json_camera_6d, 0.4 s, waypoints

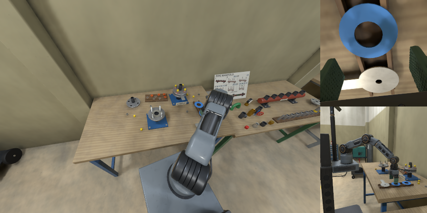R 410 53 930, -1 67 74, 98 -13 13, 94. Base. Head -21 48. Camera 1610, 0 -67 -74
{"arm": {"position": [0.410, 0.053, 0.930], "rotation": [-0.179, -0.730, 0.660, 0.984, -0.129, 0.125], "gripper": 0.094}, "base": [0.000, 0.000, 0.000], "head": [-0.365, 0.833]}

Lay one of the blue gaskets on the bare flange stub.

{"arm": {"position": [0.402, 0.057, 0.973], "rotation": [-0.180, -0.730, 0.660, 0.984, -0.129, 0.125], "gripper": 0.094}, "base": [0.000, 0.000, 0.000], "head": [-0.365, 0.833]}
